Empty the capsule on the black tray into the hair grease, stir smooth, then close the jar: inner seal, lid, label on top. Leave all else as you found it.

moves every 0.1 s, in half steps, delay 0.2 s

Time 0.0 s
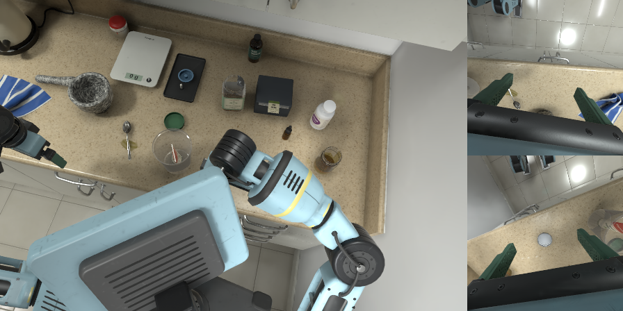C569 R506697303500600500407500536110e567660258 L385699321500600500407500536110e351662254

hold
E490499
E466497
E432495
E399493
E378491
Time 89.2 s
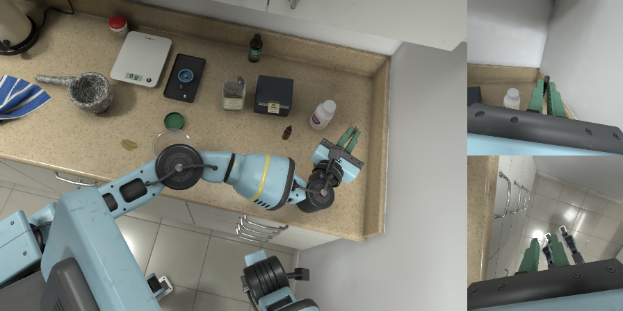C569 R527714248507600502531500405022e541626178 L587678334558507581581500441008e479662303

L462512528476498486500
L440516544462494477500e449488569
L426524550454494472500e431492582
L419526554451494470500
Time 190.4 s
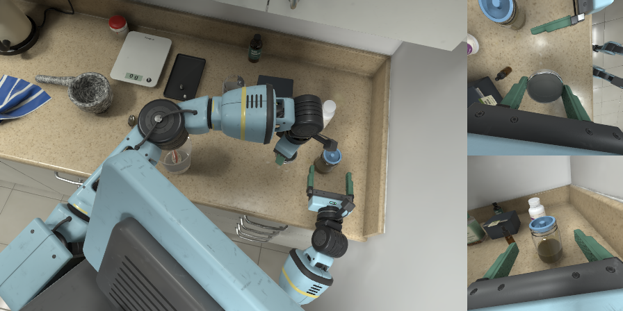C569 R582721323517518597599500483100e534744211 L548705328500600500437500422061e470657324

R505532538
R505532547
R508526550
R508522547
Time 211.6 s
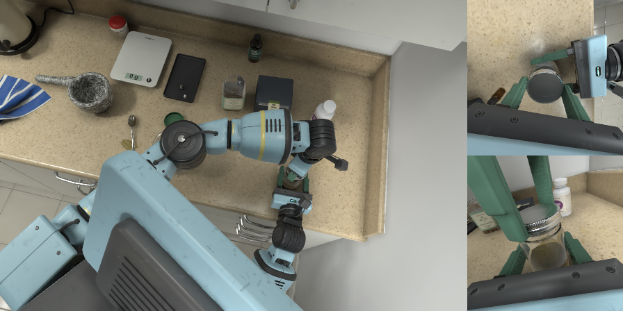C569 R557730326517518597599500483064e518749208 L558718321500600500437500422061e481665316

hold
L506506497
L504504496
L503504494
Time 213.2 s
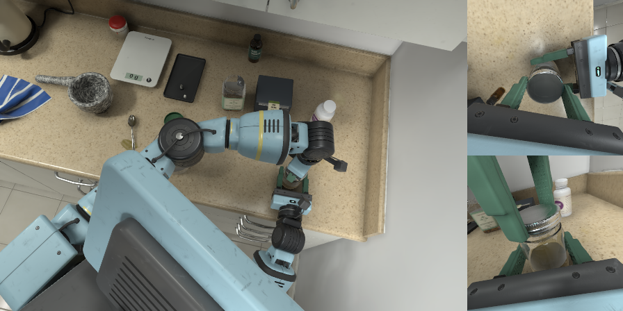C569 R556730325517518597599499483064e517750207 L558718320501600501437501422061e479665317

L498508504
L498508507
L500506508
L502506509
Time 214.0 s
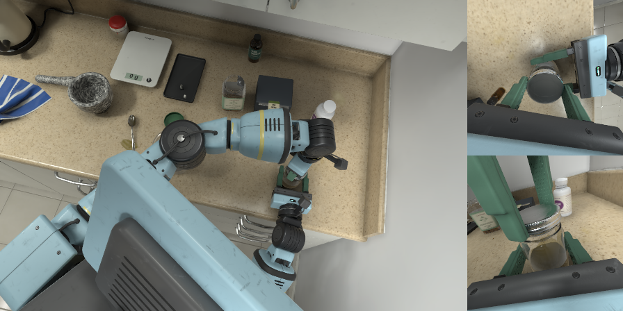C569 R557730326517518597599500483064e518749208 L558718321500600499437500422061e481665316

L507506507
L507506505
L504506502
L503504500
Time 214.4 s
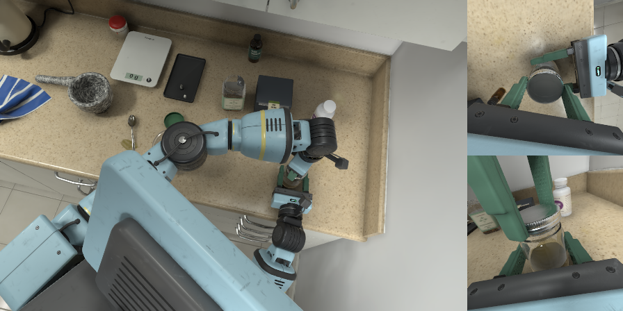C569 R557730326517518597599501483064e518749208 L558718321499600499437499422061e482665315

L500504500
L499504499
L499504499
L499504499
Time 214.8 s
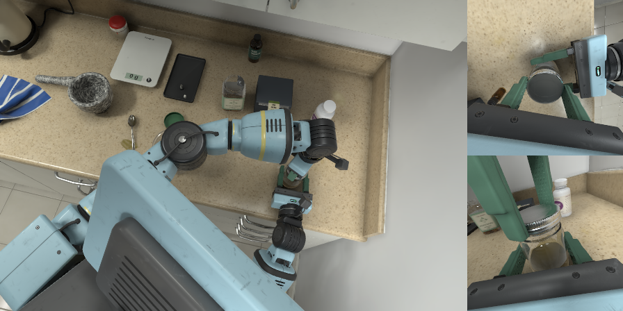C569 R557730326517517597599500483064e518749208 L558718321500600500437500422061e481665316

L499504499
hold
L501506499
hold
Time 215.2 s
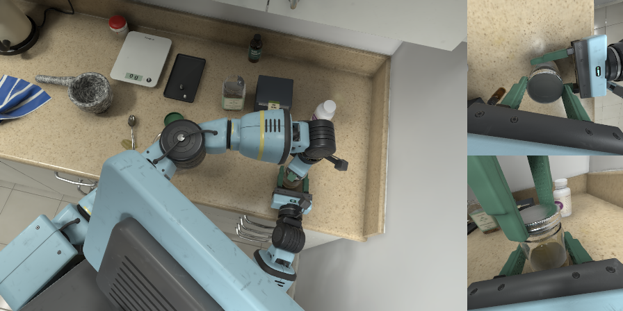C569 R557730326517517597599500483064e518750207 L558718321500600501437501422061e480665316

L502506496
hold
L503506494
L502504493
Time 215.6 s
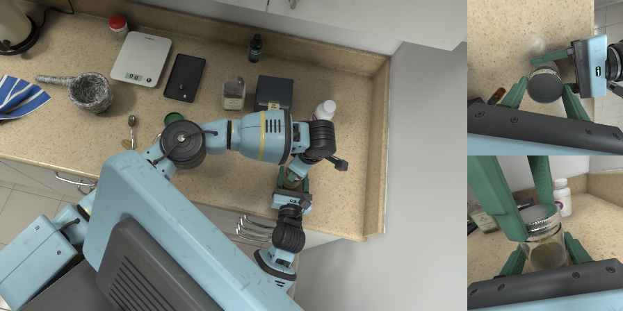C569 R557730326517517597599500483064e518750207 L558718321500600501437501422061e481665316

L502506490
hold
L502504490
L499506490
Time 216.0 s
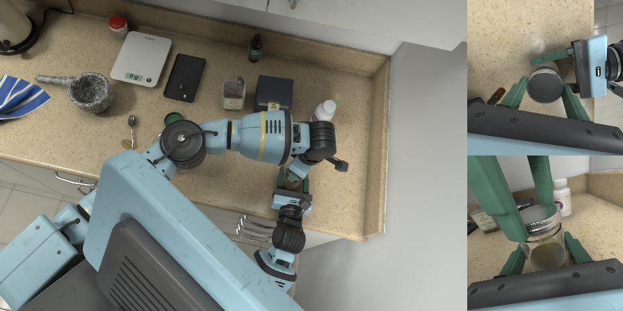C569 R557730325517517597599500483064e518750207 L558718320500600501437501422061e481665316

L498506489497500500500
L496506487
L499506490
L500504494499500501500
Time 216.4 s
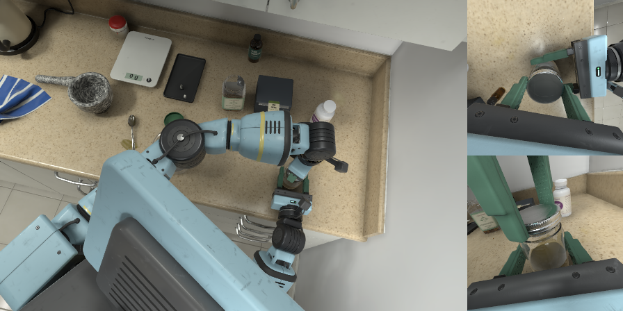C569 R557730325517517597599500483064e518750207 L558718320501600502438502422061e480665317

L500502497499502501500
L501498499
L501498501
L503502500
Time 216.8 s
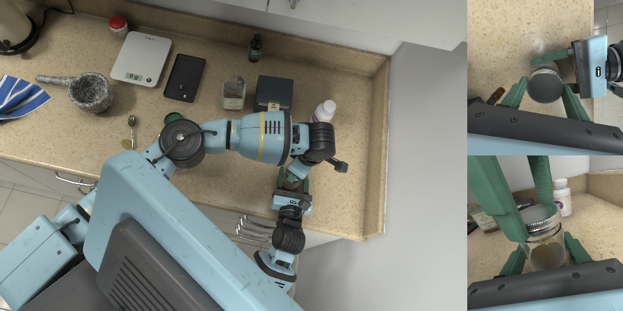C569 R557730325517517597599500483064e517750207 L558718320500600501437501422061e480665317

L501504499
L500506497
L501508499
L500508500
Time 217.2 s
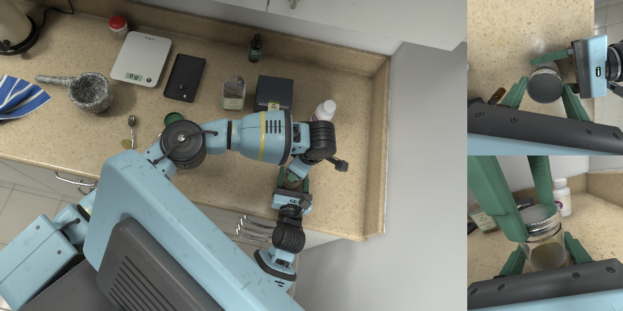C569 R557730326517517597599500483064e518750207 L558718320500600501437501422061e481665316

L500506500500498500500
hold
L499506499
L497506500
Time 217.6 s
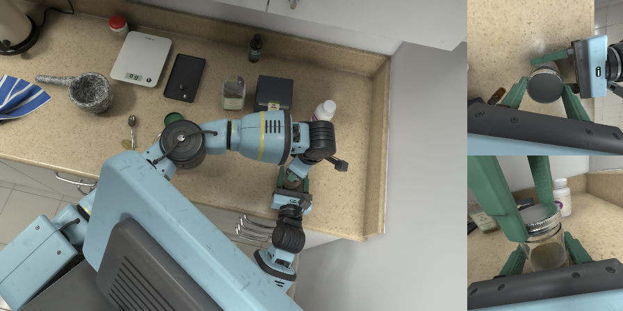C569 R557730326517518597599500483064e518749207 L558718320500600501438501422061e480665316

L496506501
hold
L494506503
L493506504
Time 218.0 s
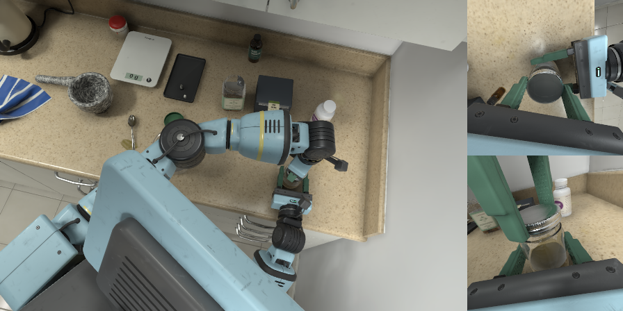C569 R557730326517518597599500483064e518750207 L558718321501600501438501422061e480665317

hold
L494506505
L494506508
hold
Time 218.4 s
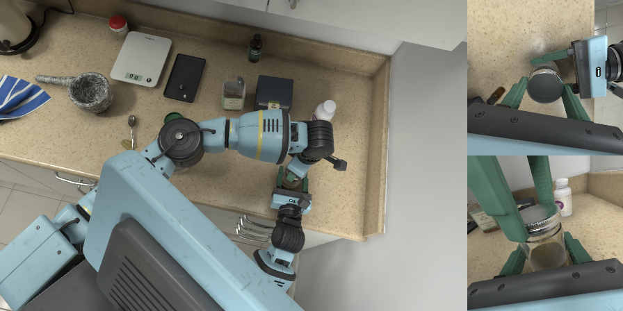C569 R556730326517518597599499483064e517749207 L557718321501600501438501422061e479665318

L495506510
R500500500500500500500 L500500500500500500500
hold
hold
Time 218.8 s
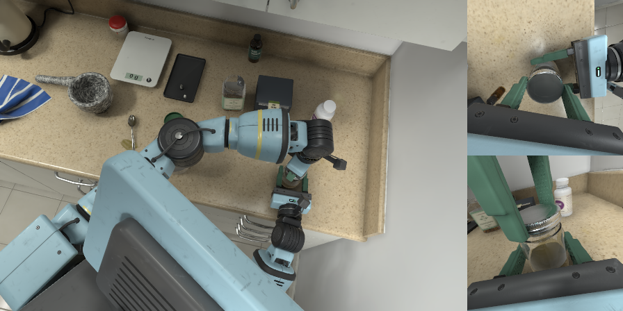C569 R556730326517518597599499483064e517749208 L557718321501600500438501422061e479666318

hold
hold
hold
hold
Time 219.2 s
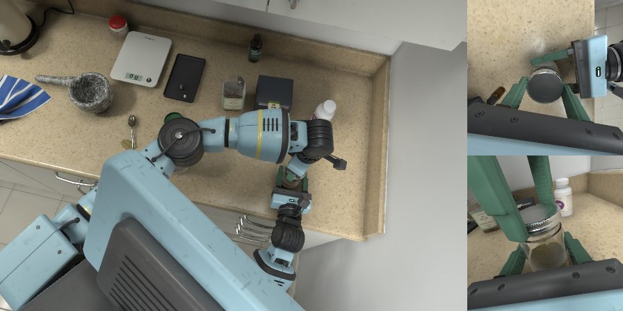C569 R556730326517518597599499483064e517749208 L557718321501600501438501422061e479666318

hold
hold
hold
hold
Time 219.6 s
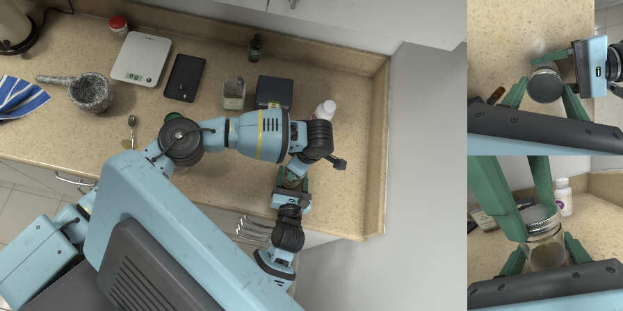C569 R556730326517518597599499483064e517749208 L557718321501600500438501422061e479666318

hold
hold
hold
hold
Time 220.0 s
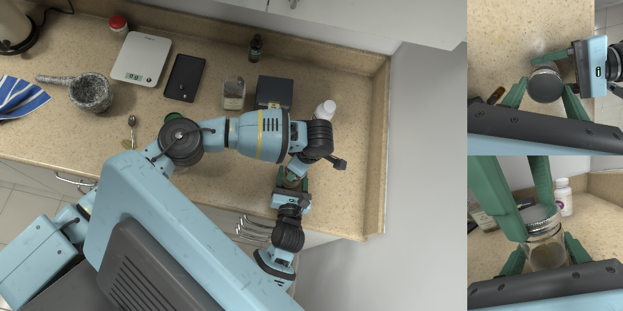C569 R556730326517518597599499483064e517749208 L557718321501600501438501422061e479666318

hold
hold
hold
hold
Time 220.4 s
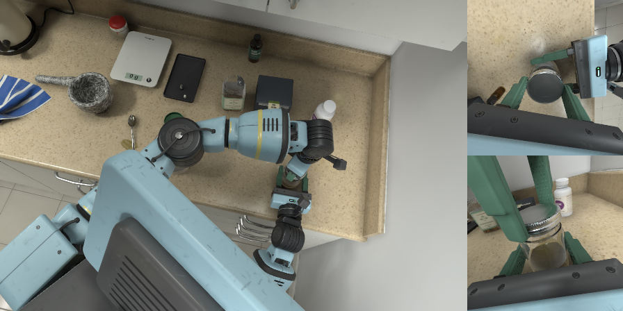C569 R556730326517518597599499483064e517749208 L557718321501600501438501422061e479666318

hold
hold
hold
hold
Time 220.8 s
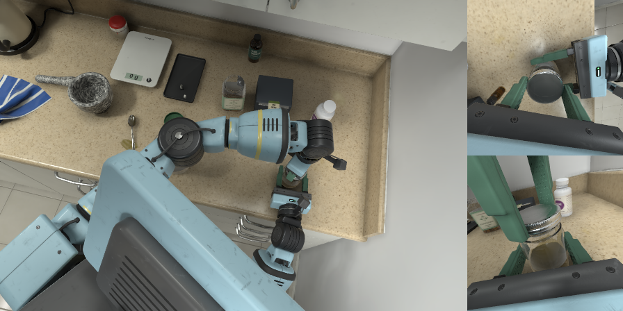C569 R556730326517518597599499483064e517749208 L557718321501600501438501422061e479666318

hold
hold
hold
hold
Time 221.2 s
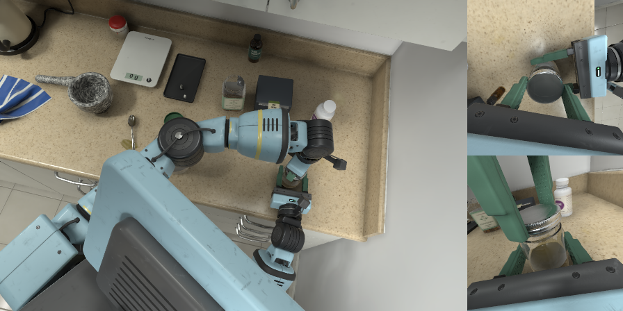C569 R556730326517518597599499483064e517749208 L557718321501600501438501422061e479666318

hold
hold
hold
hold
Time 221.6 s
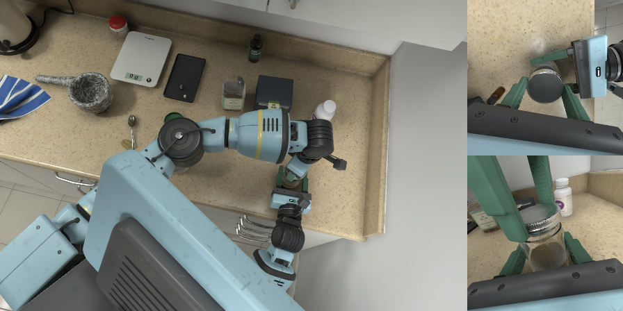C569 R556730326517518597599499483064e517749208 L557718321501600501438501422061e479666318

hold
hold
hold
hold
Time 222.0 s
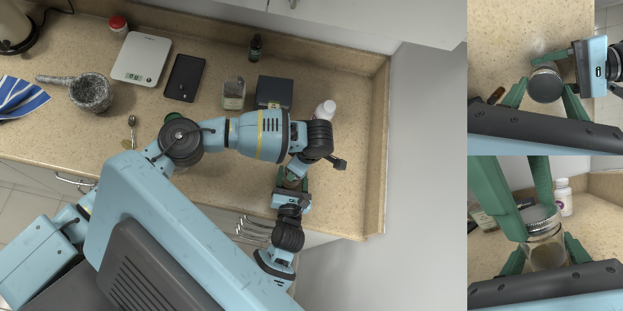C569 R556730326517518597599499483064e517749208 L557718321501600501438501422061e479666318

hold
hold
hold
hold
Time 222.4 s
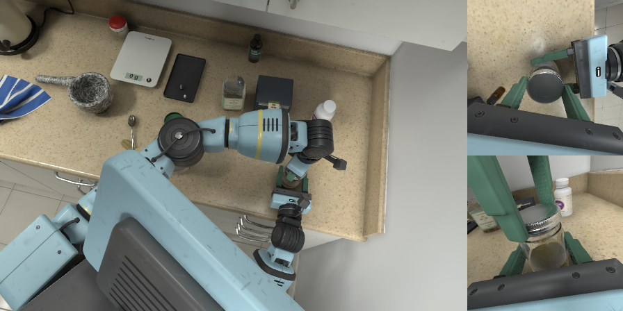C569 R556730326517518597599499483064e517749208 L557718321501600501438501422061e479666318

hold
hold
hold
hold
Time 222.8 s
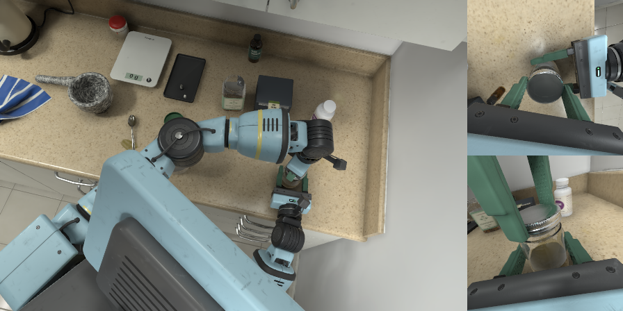C569 R556730326517518597599499483064e517749208 L557718321501600501438501422061e479666318

hold
hold
hold
hold
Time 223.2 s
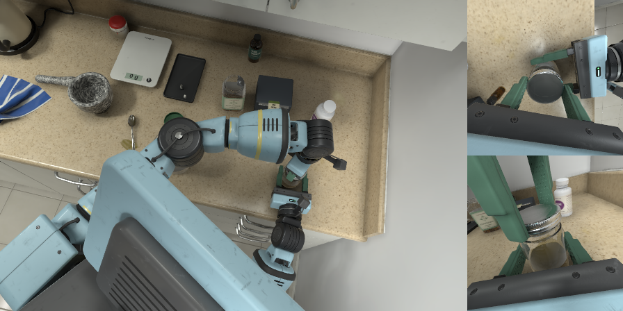C569 R556730326517518597599499483064e517749208 L557718321501600501438501422061e479666318

hold
hold
hold
hold
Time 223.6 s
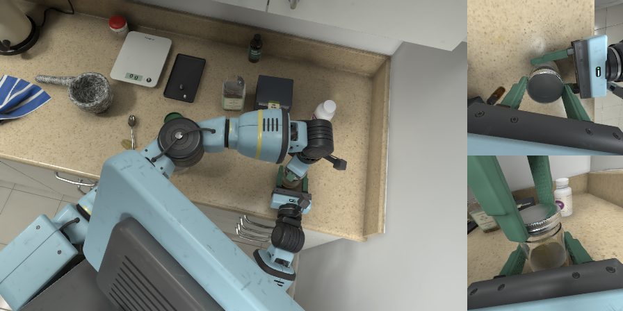C569 R556730326517518597599499483064e517749208 L557718321501600501438501422061e479666318

hold
hold
L500502500500516500500
L500502500500546500500
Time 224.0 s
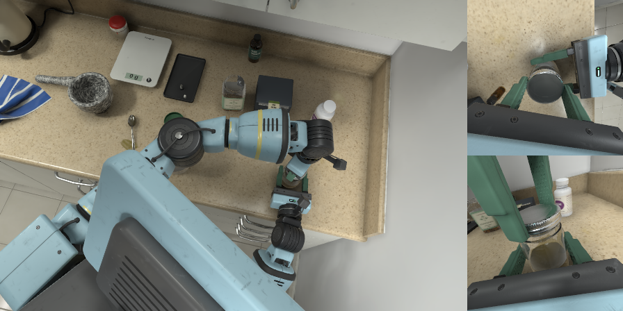C569 R556730326517518597599499483064e517749208 L557718321501600501438501422061e479666318

L500504500501570499500
L499504499501580499500
L497504500501582499500
L497504500501582499500
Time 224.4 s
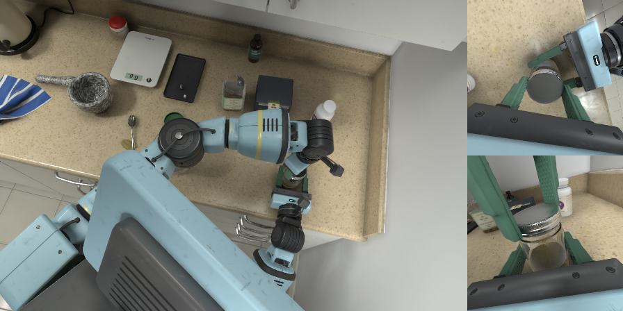C569 R556730326517518597599499483064e517749207 L557718321501600500413501450061e479667318

L497504500501582499500
L499504501503580500500
L499504501503580500500
L499504501500582500500
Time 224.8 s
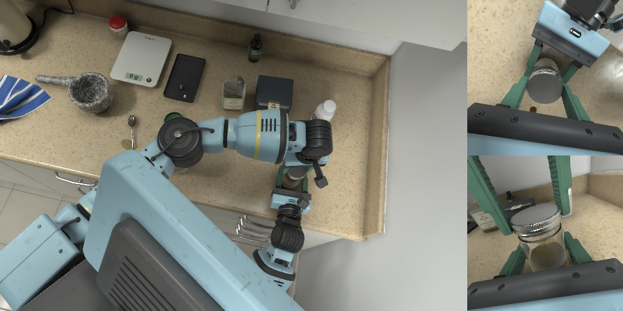C569 R556730326517517597599498483064e517750207 L557718321502600500400502509061e479668318

L496504501500582500500
L496504501501580499500
L496504501503580500500
L497506503503582500500
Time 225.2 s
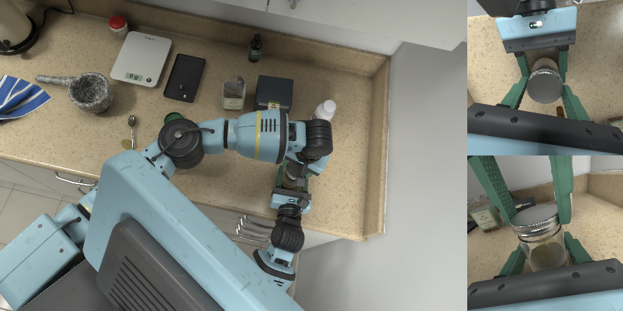C569 R556730326517518597599498483064e517750207 L557719321501600500423501564061e479669319

L497504503501582501500
L497504503501580501500
L497504503501580501500
L496504504503580500500
